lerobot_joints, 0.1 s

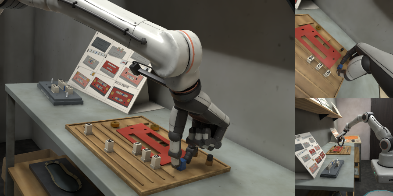R joints 56 42 66 15 73 -101, 552 -514 38, -4 -1 -100, 98 18 -5, 8, tips 29 44 177, 30 89 178, 7 58 91, -14 53 83, -30 53 77. Torso joints 365. Base. Camera 16 -1037 388, 58 76 -27, 81 -58 12
{"j1.pos": 55.9, "j2.pos": 41.9, "j3.pos": 65.6, "j4.pos": 15.4, "j5.pos": 72.9, "j6.pos": -100.9, "grip.pos": 6, "thumb_x.pos": 29.0, "thumb_y.pos": 43.7, "thumb_z.pos": 177.0, "index_x.pos": 29.7, "index_y.pos": 89.4, "index_z.pos": 178.4, "middle_x.pos": 7.3, "middle_y.pos": 57.5, "middle_z.pos": 90.8, "ring_x.pos": -13.6, "ring_y.pos": 53.5, "ring_z.pos": 83.3, "little_x.pos": -30.2, "little_y.pos": 53.3, "little_z.pos": 77.4, "t1.pos": 365.0, "forward.pos": 0.0, "left.pos": 0.0, "turn_left.pos": 0.0}

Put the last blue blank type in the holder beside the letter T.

{"j1.pos": 55.9, "j2.pos": 41.8, "j3.pos": 65.8, "j4.pos": 15.5, "j5.pos": 72.3, "j6.pos": -100.9, "grip.pos": 6, "thumb_x.pos": 29.7, "thumb_y.pos": 43.5, "thumb_z.pos": 177.0, "index_x.pos": 29.7, "index_y.pos": 90.2, "index_z.pos": 178.4, "middle_x.pos": 7.4, "middle_y.pos": 57.6, "middle_z.pos": 90.8, "ring_x.pos": -13.7, "ring_y.pos": 53.6, "ring_z.pos": 83.1, "little_x.pos": -29.3, "little_y.pos": 53.2, "little_z.pos": 78.2, "t1.pos": 365.0, "forward.pos": 0.0, "left.pos": 0.0, "turn_left.pos": 0.0}
